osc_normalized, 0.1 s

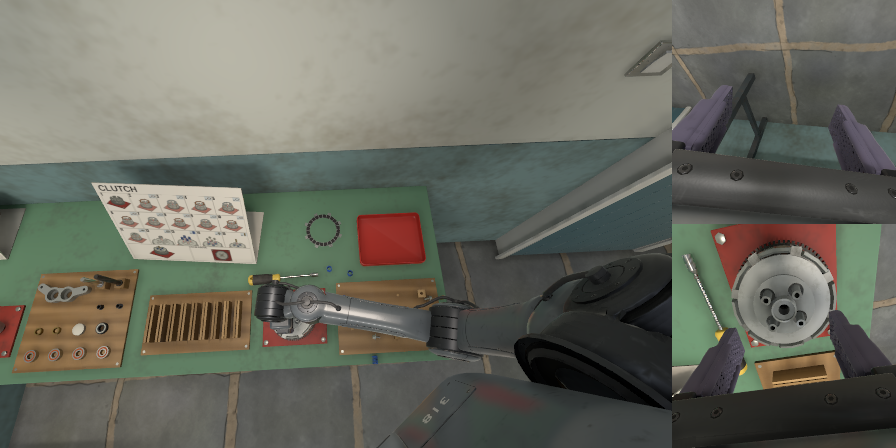R 345 17 913, 0 0 -100, -81 59 0, 83. L -39 260 708, 7 -34 -94, 80 58 -15, 94. Base. Head -39 69. Camera 203 -36 1774, 28 -23 -93, -64 -77 0

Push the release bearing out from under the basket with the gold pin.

[-0.003, -0.004, 0.000, 0.000, 0.000, 0.000, -0.99, 0.000, 0.000, 0.000, 0.000, 0.000, 0.000, -0.99, 0.000, 0.000, 0.000, 0.000, 0.000]
